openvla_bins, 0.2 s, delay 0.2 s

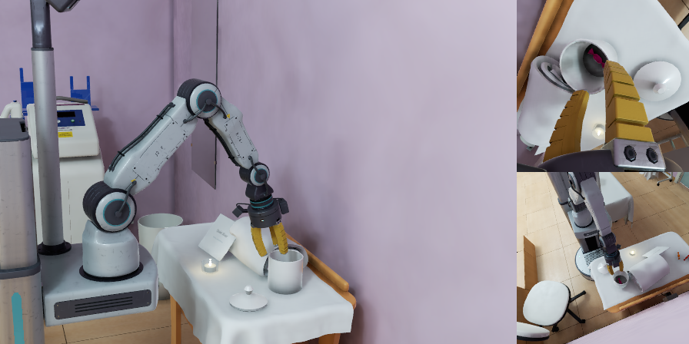R 45 219 1826, 23 89 40, -17 44 -88, 46. Camera 1584, 3 -97 -26

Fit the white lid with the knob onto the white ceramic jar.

118 131 119 121 94 103 114
